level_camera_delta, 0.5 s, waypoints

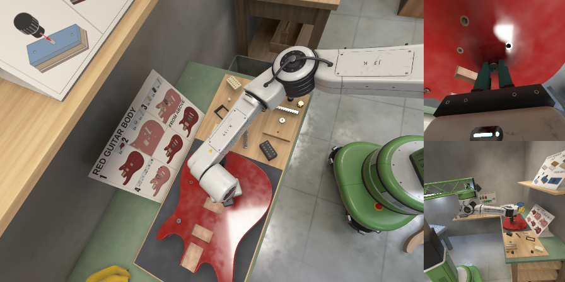R -76 755 90, 0 100 0, 97 0 24, 20. Base. Camera 1678, -17 92 36, 98 18 0

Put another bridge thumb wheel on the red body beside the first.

R500494500500500500511 B500500500
